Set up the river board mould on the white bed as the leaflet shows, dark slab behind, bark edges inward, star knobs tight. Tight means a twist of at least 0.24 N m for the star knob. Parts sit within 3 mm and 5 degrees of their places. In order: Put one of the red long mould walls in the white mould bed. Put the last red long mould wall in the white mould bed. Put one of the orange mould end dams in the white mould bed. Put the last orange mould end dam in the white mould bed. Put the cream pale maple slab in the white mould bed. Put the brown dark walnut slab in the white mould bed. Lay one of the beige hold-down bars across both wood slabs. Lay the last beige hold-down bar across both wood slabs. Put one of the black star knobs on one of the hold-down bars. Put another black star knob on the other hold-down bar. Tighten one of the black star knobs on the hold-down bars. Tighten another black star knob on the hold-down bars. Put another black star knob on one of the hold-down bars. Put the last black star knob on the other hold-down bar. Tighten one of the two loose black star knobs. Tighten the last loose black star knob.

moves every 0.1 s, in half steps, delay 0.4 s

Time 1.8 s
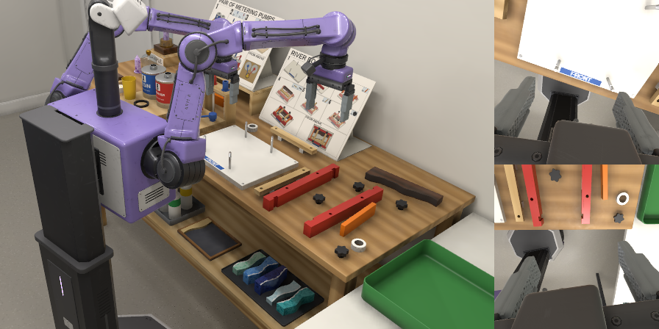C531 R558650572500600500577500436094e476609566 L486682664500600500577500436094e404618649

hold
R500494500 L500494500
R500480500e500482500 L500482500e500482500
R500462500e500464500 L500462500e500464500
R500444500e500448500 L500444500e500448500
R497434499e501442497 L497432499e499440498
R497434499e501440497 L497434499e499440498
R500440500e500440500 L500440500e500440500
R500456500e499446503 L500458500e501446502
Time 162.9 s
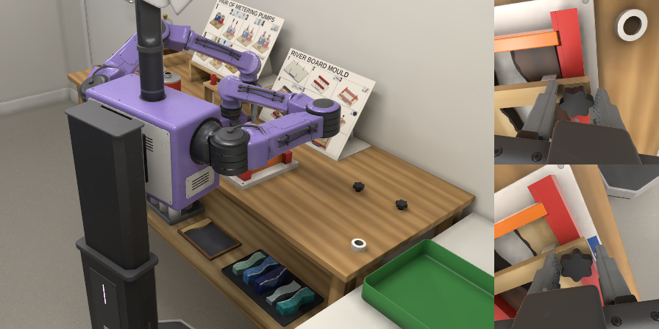C531 R495717636500600500415500447044e558657581 L508718693500600500588500547043e431634676

L498500501500494500500
hold
hold
hold
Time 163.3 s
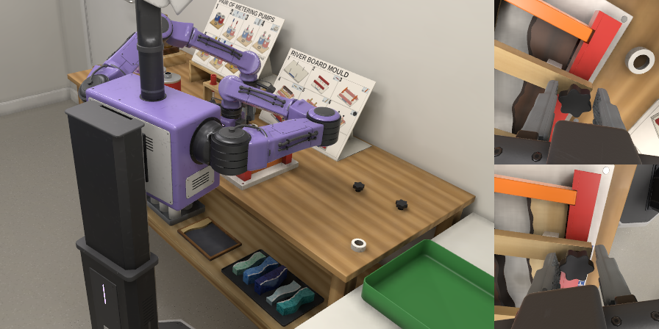C531 R495717636500600500450500413044e558663581 L508717693500600500556500583043e433630672

R500500500500500500460 L499500498500500500460
R500500500500500500460 L499500498500500500460
R500500500500500500464 L500500500500500500464
hold
R500500500500524500500 L500500500500526500500
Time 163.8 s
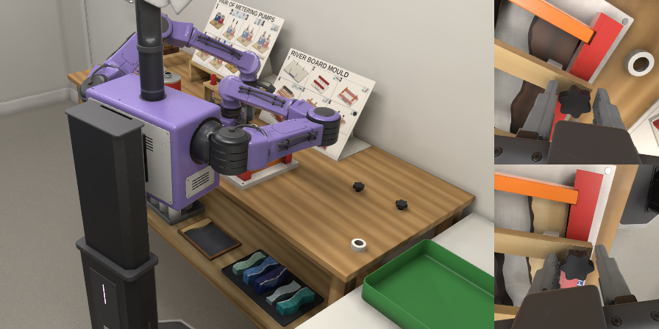C531 R495717636500600500451500413044e558664581 L508717693500600500555500584043e433630672

R500500500500570500500e500478500 L500500500500570500500e487518516
R500500500500612500500 L500500500500614500500
R500500500500642500500e497452499 L500500500500640500500e479538531
R500500500500652500500 L500500500500652500500
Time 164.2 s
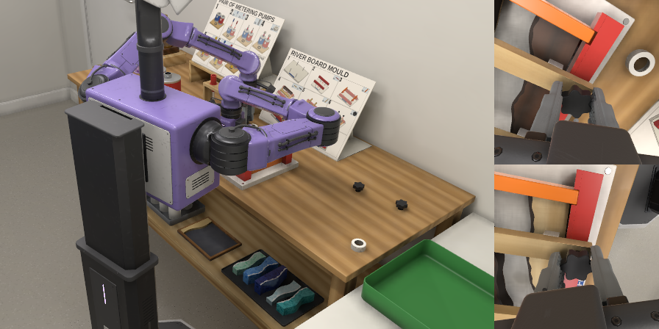C531 R495717637500600500451500413034e558664581 L508717693500600500555500584033e433630672

R500500500500658500500e494444501 L500500500500656500500e480544530
R500500500500658500500 L500500500500658500500
R500500500500660500500e489444500 L499500498500660500500e482546525
R500500500500660500500 L499500498500660500500
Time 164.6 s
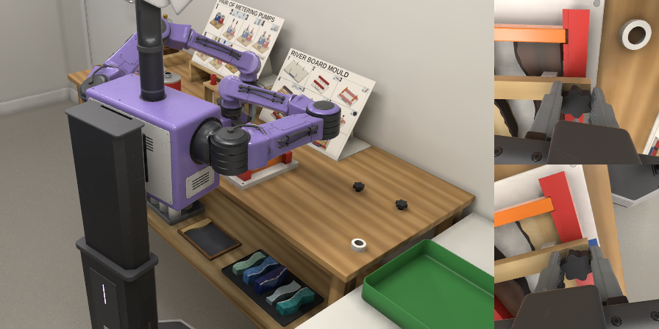C531 R495717637500600500413500451034e558659581 L508717693500600500591500542033e431633675

R500500500500660500500e485442500 L499500498500660500500e485546520
R500500500500660500500 L497500499500660500500
R500500500500660500500e478442501 L497500499498660501500e489544516
R500500500500660500500 L497500499500658500500
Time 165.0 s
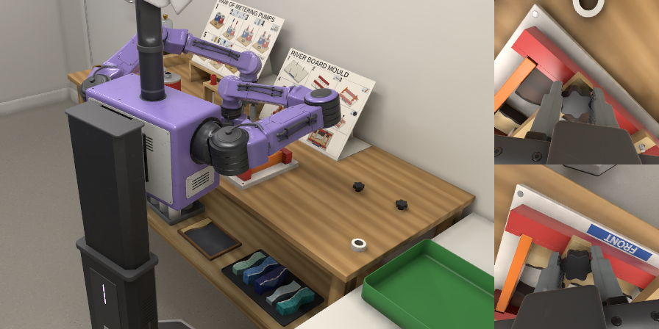C531 R495717637500600500405500532034e557650581 L508718693500600500592500462033e428639679

R500500500499658498500e472440501 L497500499500658500500e492542512
R500500500499658498500 L498500501500658500500
R500500500499660498500e465438500 L496500502500660500500e493542509
R500500500500660500500 L496500502500660500500
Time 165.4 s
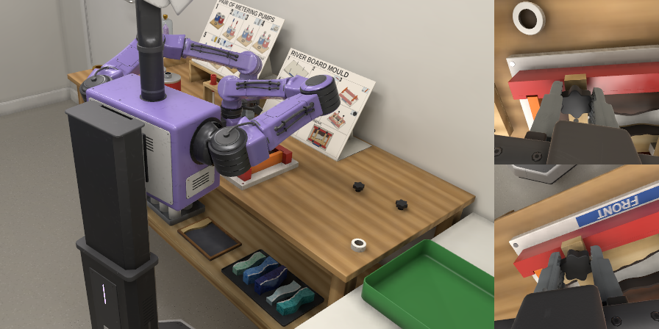C531 R495718637500600500460500592034e554641581 L508718693500600500533500406033e426646682

R500500500500660500500e456438499 L496500502500660500500e494542507
R500500500500658500500 L497500503500660500500
R500500500500660500500e445438500 L497500503500660500500e497542503
R500500500500660500500 L499500503500660500500
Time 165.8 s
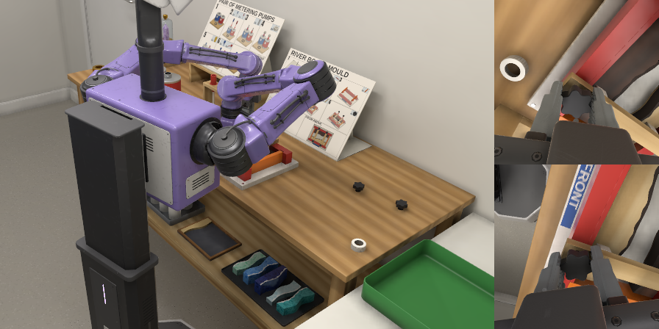C531 R495718637500600500542500591034e549631581 L508718693500600500452500412033e425652684

R500500500498660501500 L499500503500658500500e499540503
R500500500498658501500 L499500503500658500500
R500500500498658501500e423444498 L499500503500658500500e500538500
R500500500500658500500e419450500 L500500504500660500500
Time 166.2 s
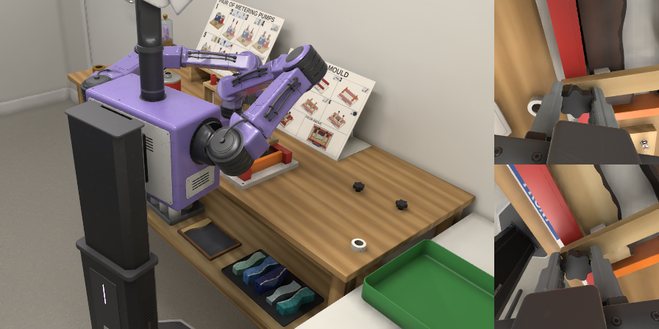C531 R495718637500600500595500530034e542621581 L508718693500600500403500477033e424657685

R500500500500660500500 L500500504500660500500
R500500500500660500500 L502500504500660500500e505538496
R500500500500660500500 L501500502500660500500
R500500500500658500500e410470498 L501500502500660500500
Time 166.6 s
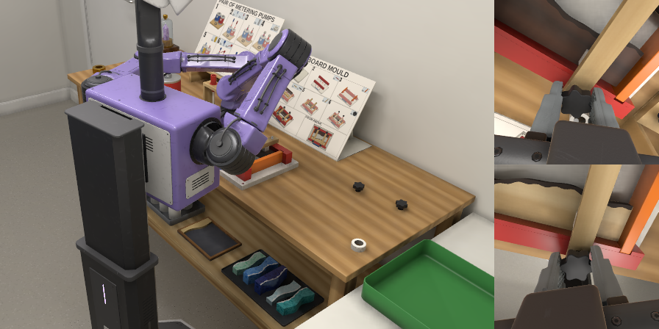C531 R495718637500600500586500449034e532612580 L508718693500600500417500556033e424663685

R500500500499658498500 L501500502500660500500
R500500500499634498500 L503500501500634500500e506532493
R500500500499590498500 L503500501500590500500
hold
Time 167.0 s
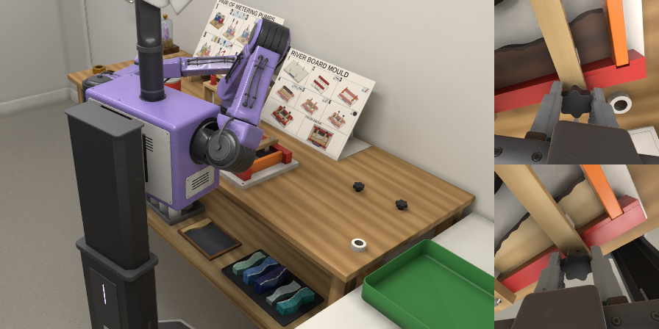C531 R495718637499600500520500402034e519605580 L508718693500600500487500599033e424669684

hold
hold
hold
hold
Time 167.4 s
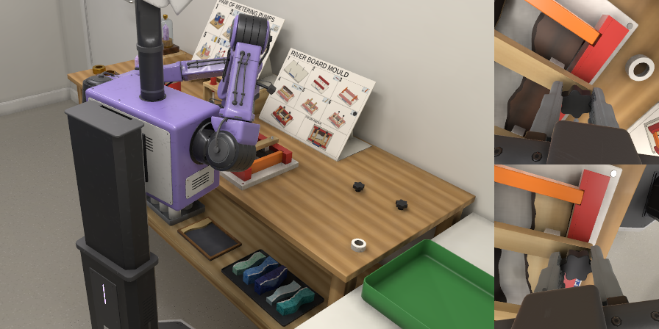C531 R495718637500600501455500411034e506602580 L508718693500600500551500586033e425673684

R500500500500500500510 L502500499500500500510
hold
hold
R500500500
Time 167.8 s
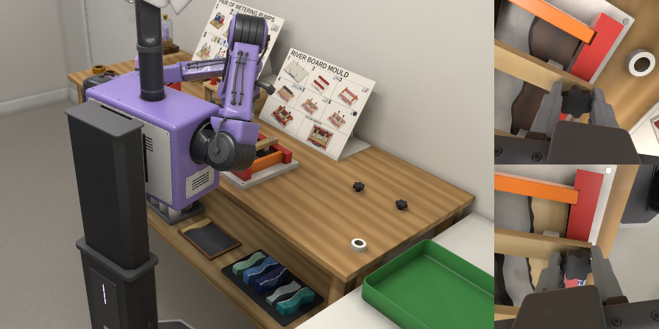C531 R495718637500600501451500413034e505602580 L508718693500600500555500584033e425674683

R500500500499474498500 L499500498500474500500
R499500498499430498500e542510501 L500500500500430500500
R500500500500388500500 L498500501500386500500
R500500500500360500500 L500500500500358500500e493472505
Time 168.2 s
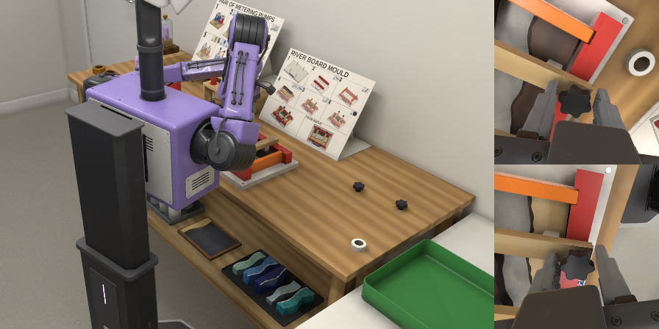C531 R495718637500600500451500413044e505602580 L508718693500600500555500583043e425674683

R502500499500348500500 L500500500500346500500
R502500499500344500500e593536503 L500500500500342500500e497470503
R500500500500342500500 L500500500500342500500
R500500500500342500500 L500498500500342500500e494468502
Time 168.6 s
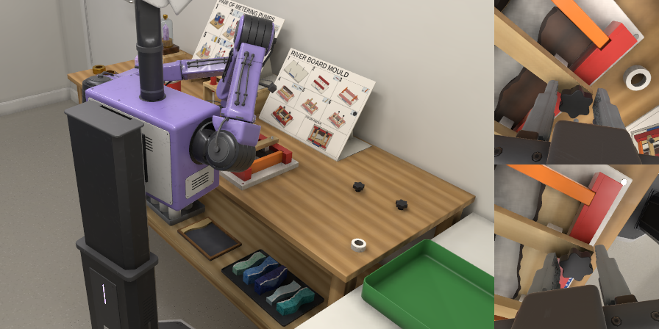C531 R495718636500600500485500401044e509602580 L508718693500600500522500597043e425672684

R501500502500342500500 L500500500500342500500
R501500502500342500500e581558502 L500498500500340500500e498468501
R501500502500342500500 L500498500500340500500
R500500500500342500500e573564503 L500498500500340500500e502466499
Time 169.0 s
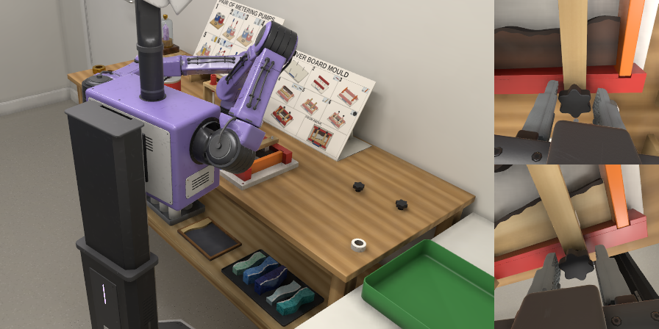C531 R495718636500600500562500422044e523607580 L508718693500600500444500583043e424667685

R502500499500342500500 L500500500500340500500
R500500500500342500500e562566502 L500500500500340500500e503466497
R500500500500340500500 L500500500500342500500
R500500500500342500500e548568501 L498500501500342500500e503466497
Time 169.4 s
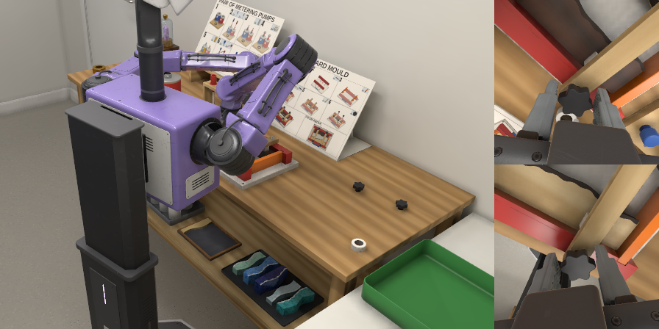C531 R495718637500600500600500494044e536615581 L508718693500600500401500513043e424662685

R501500502500342500500 L498500501500342500500
R500500500500342500500e539566500 L500498500500340500500e508464492
R500500500500340500500 L500498500500340500500
R500500500500340500500e532566499 L500498500498340501500e509462490
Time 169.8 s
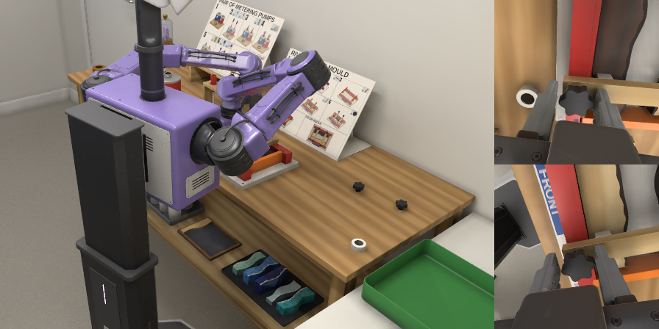C531 R495718636500600500571500570044e545625581 L508718693500600500424500435043e424656684

R500500500500340500500 L500500500498340501500
R500500500500342500500e525566498 L500500500500340500500e510462487
R500500500501342502500 L500500500500342500500
R502502499501342502500 L498498501500342500500e511462484
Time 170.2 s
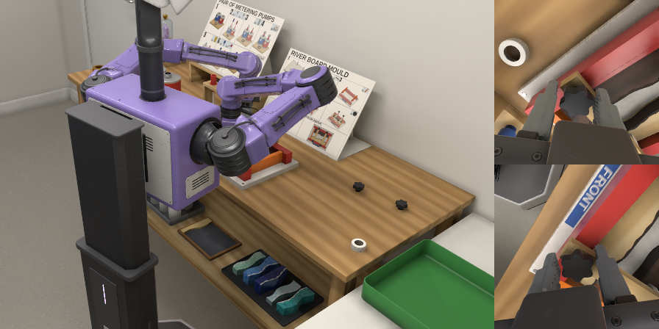C531 R495718636500600499496501600044e551635581 L508718693500600500497500400043e425650683

R502500499500342500500 L500498500500342500500
R500500500500342500500e513562499 L500498500500340500500e514462481
R500500500500340500500 L500498500500340500500
R500500500500340500500 L500500500500340500500
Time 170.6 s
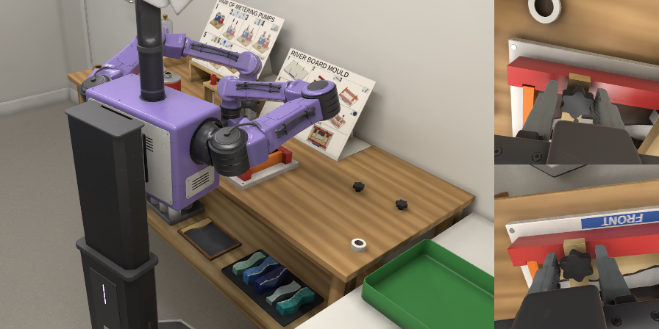C531 R495718637500600500423500564044e555645581 L508718693500600500572500431043e427644681

R500502500500340500500e506562499 L498500501500340500500e519460472
R500500500500342500500 L498500501500340500500
R500500500501366502500 L498498501500366500500e516470476
R500500500501410502500 L498498501500410500500
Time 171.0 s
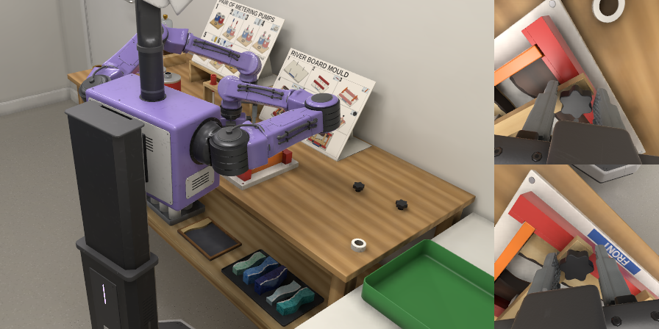C531 R495718636500600500401500486044e557654581 L508718693500600500600500507043e429638678

L500498500
hold
hold
hold
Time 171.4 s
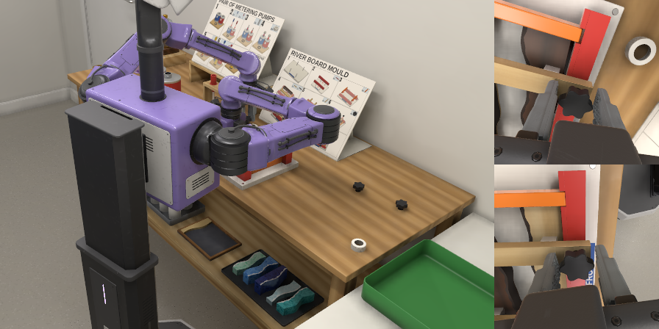C531 R495718637500600500440500420044e558662581 L508718693500600500565500576043e432632674

hold
R500500500500500500460 L500500500500500500460
R500500500500500500460 L500500500500500500460
R500500500500500500490 L501500502502500499466
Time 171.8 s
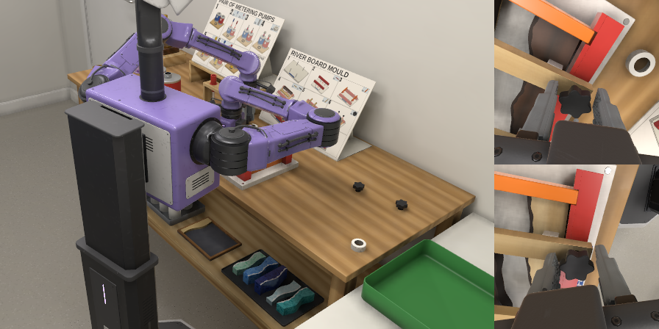C531 R495718636500600500451500413044e558664581 L508718693500600500554500584043e433631673

R500500500500500500490
R500500500500526500490 L501500502500526500500
R500500500500570500500e498476501 L500500500500570500500e489518516
R500500500500614500500 L500500500500614500500
R500500500500642500500e496450502 L500500500500642500500e478536529
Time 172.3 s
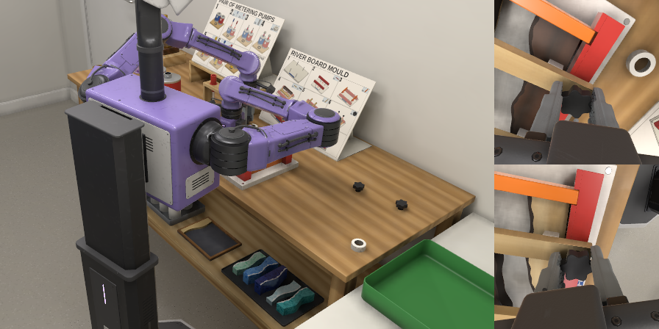C531 R495718637500600500451500413034e558664581 L508718693500600500554500584033e433631673

R500500500500656500500 L500500500500652500500
R500500500499660498500e492444501 L500500500500656500500e480542528
R500500500500662500500 L500500500499658498500
R500500500500662500500e487444501 L499500498499660498500e481544526
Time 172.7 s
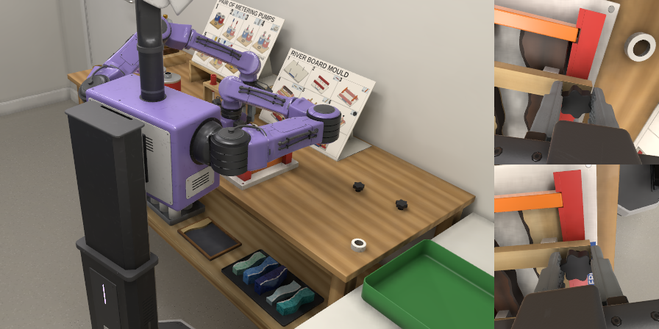C531 R495718637500600500424500435034e558662581 L508718693500600500580500559033e432633674

R500500500500662500500 L499500498499660498500
R499500498500662500500e483442501 L497500499500660500500e483544521
R499500498500662500500 L497500499498660501500
R499500498500662500500e478442501 L497500499498658501500e487546516
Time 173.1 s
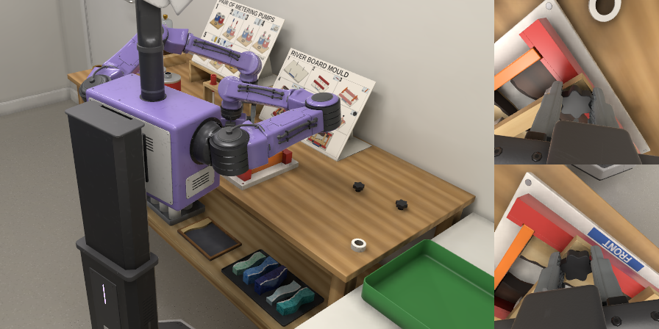C531 R495718637500600500401500513034e557653581 L508718693500600500598500482033e429638678

R499500498500662500500 L497500499498658501500
R499500498500662500500e472440501 L496500500498658501500
R499500498500662500500 L496500502498660501500
R499500498500662500500e465438500 L496500502498660501500e493542509
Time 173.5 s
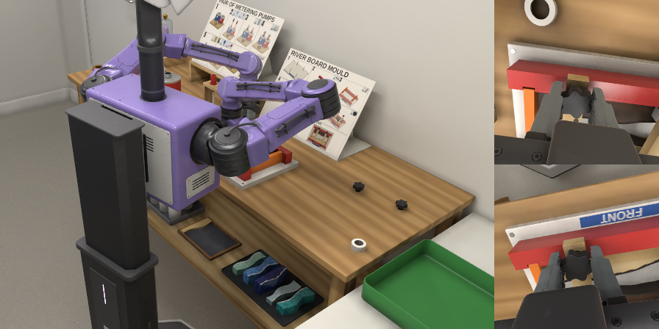C531 R495718637500600500444500583034e555644581 L508718693500600500552500415033e427645681

R500500500500660500500 L496500502498660501500
R500500500500660500500e456436499 L496500502498660501500e493544505
R500500500500660500500 L497500503500660500500
R498500501500662500500e445436498 L497500503500658500500e497540503
